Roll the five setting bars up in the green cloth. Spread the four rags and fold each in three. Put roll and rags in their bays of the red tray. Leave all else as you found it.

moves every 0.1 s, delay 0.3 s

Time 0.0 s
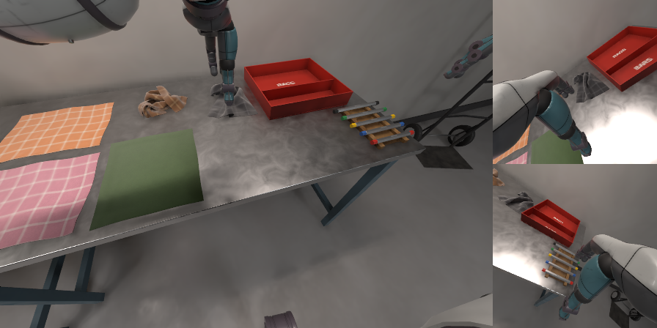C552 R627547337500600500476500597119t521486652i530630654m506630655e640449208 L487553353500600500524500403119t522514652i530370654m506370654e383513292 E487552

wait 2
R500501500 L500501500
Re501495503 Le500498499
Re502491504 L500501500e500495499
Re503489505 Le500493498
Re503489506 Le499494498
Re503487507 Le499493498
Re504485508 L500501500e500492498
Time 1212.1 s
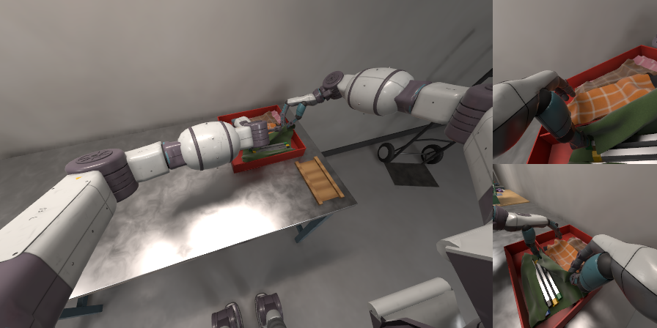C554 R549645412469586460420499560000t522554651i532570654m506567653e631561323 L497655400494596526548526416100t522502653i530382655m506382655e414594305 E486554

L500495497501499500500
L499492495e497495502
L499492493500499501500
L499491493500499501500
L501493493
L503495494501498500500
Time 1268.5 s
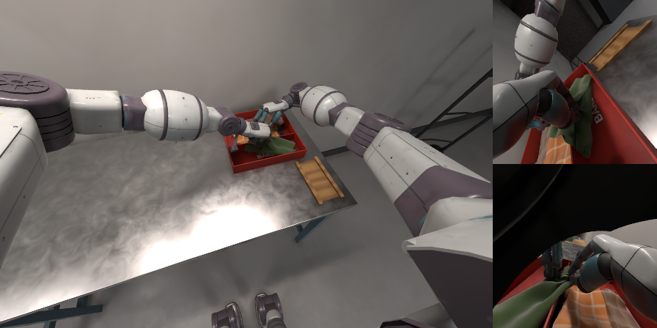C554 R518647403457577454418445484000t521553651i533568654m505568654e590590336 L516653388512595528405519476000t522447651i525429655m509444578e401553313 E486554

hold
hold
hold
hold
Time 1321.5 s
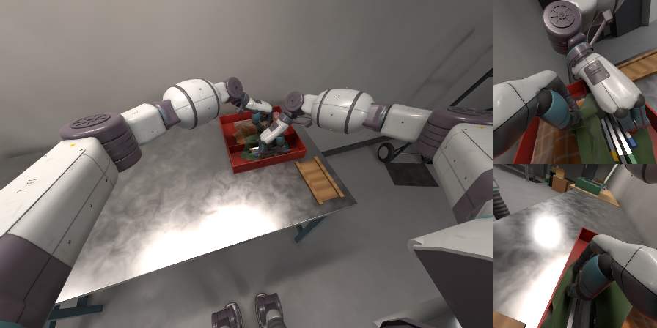C554 R528662377504598480404498472020t521530653i523586655m509555593e624576324 L521647406518598492409513462000t520452651i525434653m508444579e421575315 E486554

R495501499
R494500499
R494500499
R494500499
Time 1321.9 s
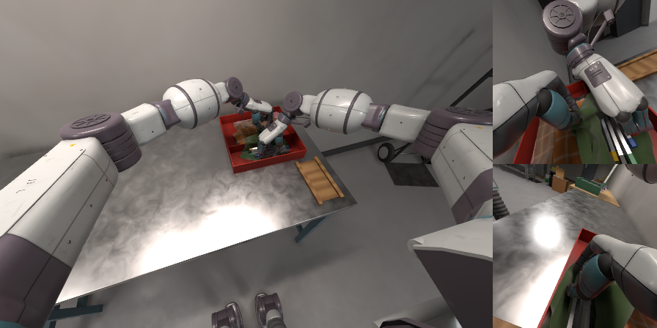C554 R526662376504598479404498472020t521530653i523586655m509555593e623576324 L521647406518598492409513462000t520452651i525434653m508444579e421575315 E486554

R496501499
R496501499t499501499
R497500499
R497500500
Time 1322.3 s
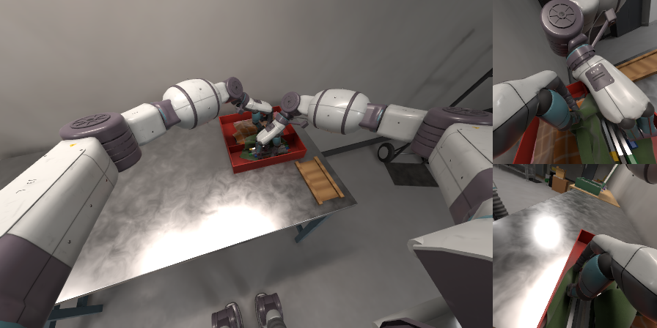C554 R524662376504598479404498472020t522530653i523586655m509555593e622576325 L521647406518598492409513462000t520452651i525434653m508444579e421575315 E486554

hold
Rt498500500
R500500500
R500500499
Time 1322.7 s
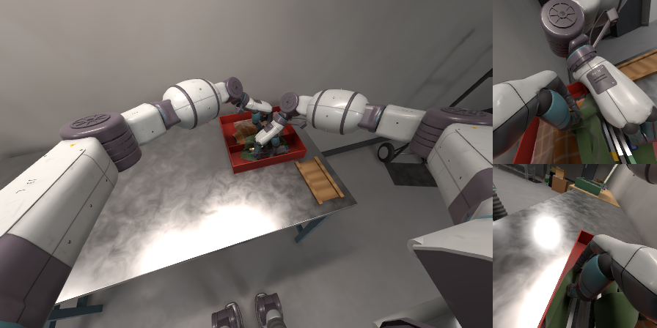C554 R522662375504598479404498472020t522530653i523586655m509555593e622577325 L521647406518598492409513462000t520452651i525434653m508444579e421575315 E486554

R501500498
R501500497
R501499496t499500501
R501499497t500500501
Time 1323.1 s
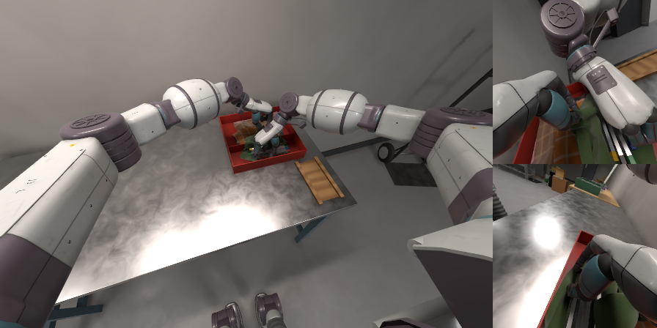C554 R522662375504598479404498472020t521530653i523586655m509555593e622577325 L521647406518598492409513462000t520452651i525434653m508444579e421575315 E486554

R502499498t501500500
R502500499e502496500
R503500500
R505500501t501500500
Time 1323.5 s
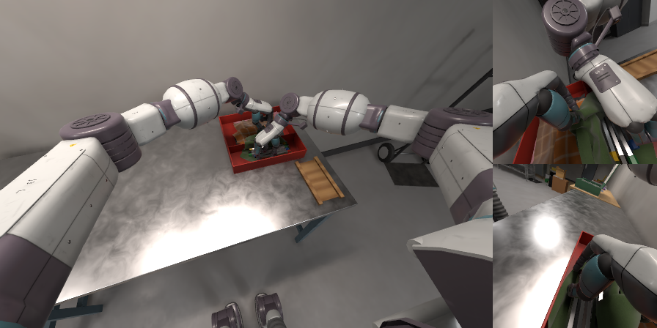C554 R522661374504598480404498472020t520530653i523586655m509555593e623576324 L521647406518598492409513462000t520452651i525434653m508444579e421575315 E486554

R507500502
R508500502
R508500502
R509500502
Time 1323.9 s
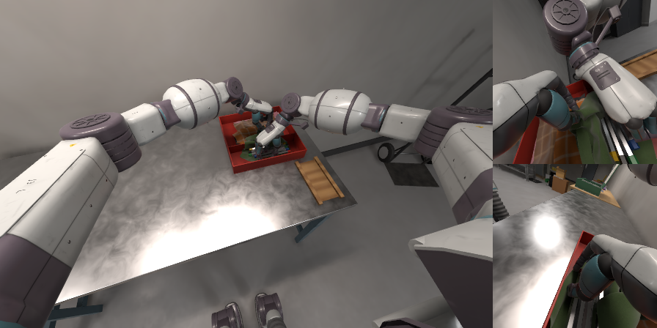C554 R524661374504598480404498472020t521530653i523586655m509555593e624575324 L521647406518598492409513462000t520452651i525434653m508444579e421575315 E486554

R508500502
R507500502
R504500502
R502500501
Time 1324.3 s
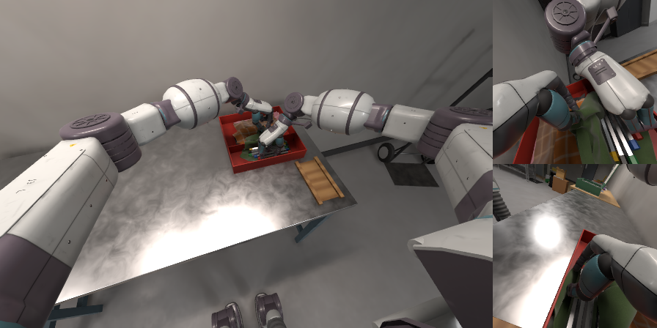C554 R527661374504598479404498472019t521530653i523586655m509555593e625575323 L521647406518598492409513462000t520452651i525434653m508444579e421575315 E486554

hold
hold
hold
hold
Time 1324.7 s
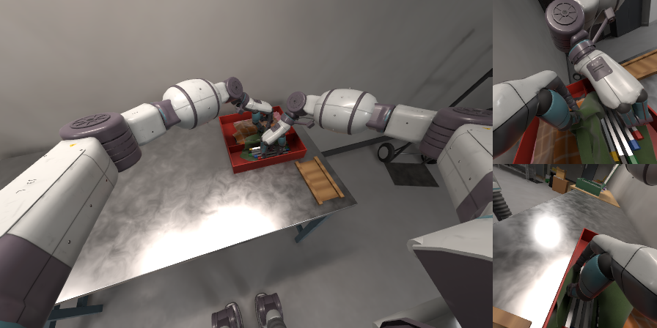C554 R529661375504598479404498472019t521530653i523586655m509555593e626575322 L521647406518598492409513462000t520452651i525434653m508444579e421575315 E486554

hold
hold
hold
hold
hold
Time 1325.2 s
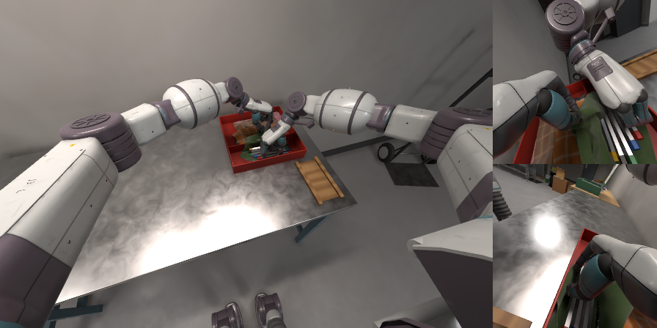C554 R529661375504598479404498472019t522530653i523586655m509555593e626575322 L521647406518598492409513462000t520452651i525434653m508444579e421575315 E486554

hold
hold
hold
hold
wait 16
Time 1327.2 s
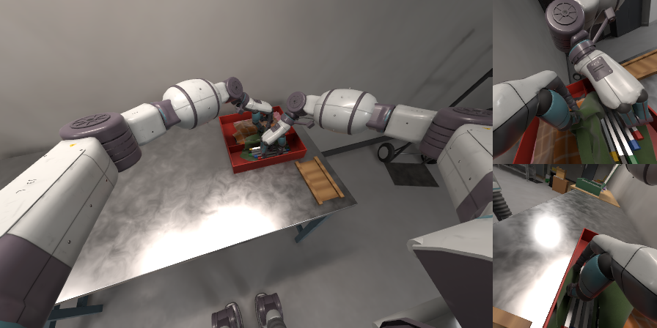C554 R529661375504598479404498472019t522530653i523586655m509555593e626575322 L521647406518598492409513462000t520452651i525434653m508444579e421575315 E486554

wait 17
R501501500
hold
R502502499500501501500
R502502499
R503503499500501501500
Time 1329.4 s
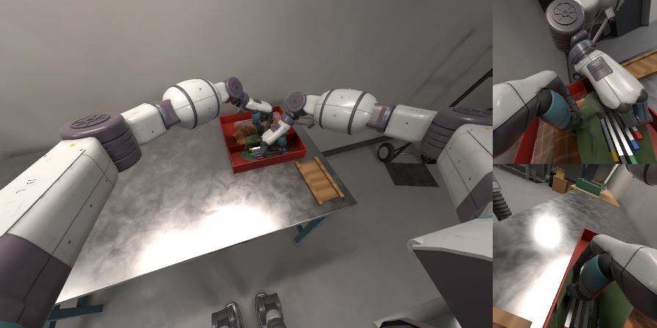C554 R529661375504598479404498472019t522531653i523586655m509555593e626575322 L521647406518598492409513462000t520452651i525434653m508444579e421575315 E486554

R502503499
hold
R501501499499501501500
hold
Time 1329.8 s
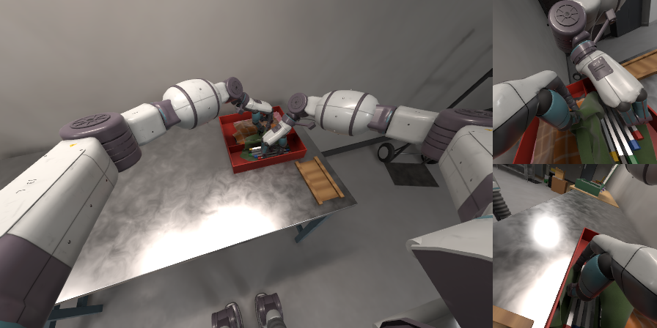C554 R530662375503598479404497473019t522531653i523586655m509555593e627575322 L521647406518598492409513462000t520452651i525434653m508444579e421575315 E486554

R501501500500500500500
hold
hold
Rt500498501
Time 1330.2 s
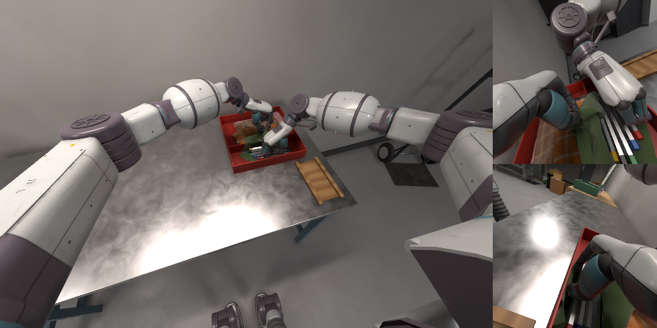C554 R531663375502598479403496474019t521531653i523586655m509555593e628576321 L521647406518598492409513462000t520452651i525434653m508444579e421575315 E486554

R500501500
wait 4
Rt500498500
hold
Rt500497500
Rt499497500
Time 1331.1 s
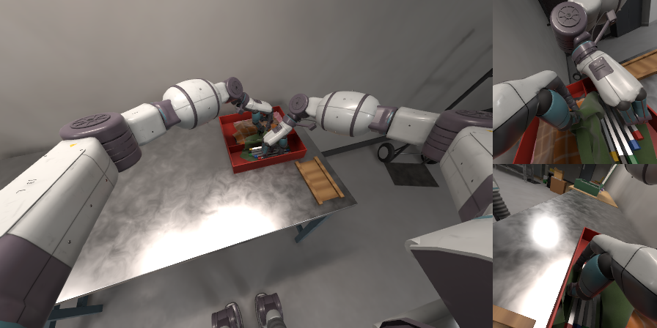C554 R531662375502598479404497474019t522531654i523586655m509555593e627576321 L521647406518598492409513462000t520452651i525434653m508444579e421575315 E486554

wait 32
Rt499499501
Rt500501500i500498499
hold
Rt500503500i500497500
Rt500505499i500496499m500500499
Rt501512498i502489498m500500497
Rt501513497i502488497m500499496
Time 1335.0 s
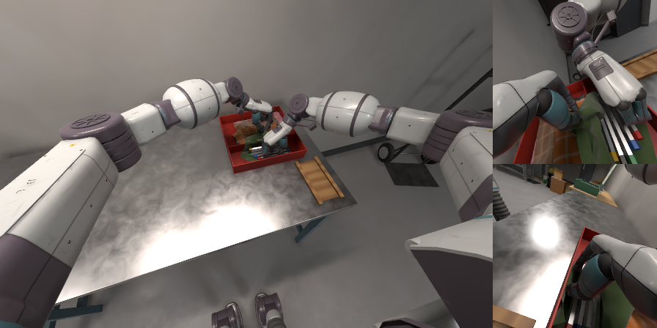C554 R531662375502598479404497474018t521531653i523584654m509555593e627576321 L521647406518598492409513462000t520452651i525434653m508444579e421575315 E486554

Rt501515496i502486496m500500496
Rt500507498i500494499m500500496
Rt500501500i500500501m500500496
Rt499496502i499504502m500500496
